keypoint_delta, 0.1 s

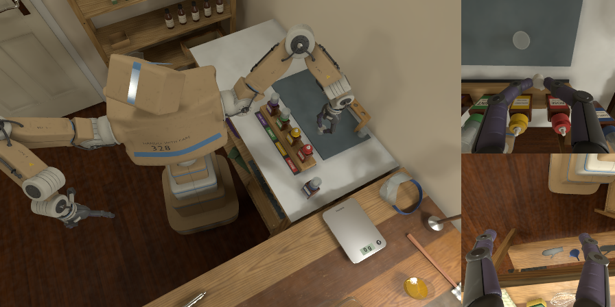R -522 960 191, 0 100 0, 97 0 25, 126, tips 0 -74 146, 0 74 147. L 400 1002 604, 1 100 0, 48 0 -88, 14, tips 0 16 146, 0 -15 146. Base. Camera 1145, -1 90 43, 100 1 0

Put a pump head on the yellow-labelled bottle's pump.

R500500500499500500499500500 L451477494485500511510500490t500487495i500519491 B500500500
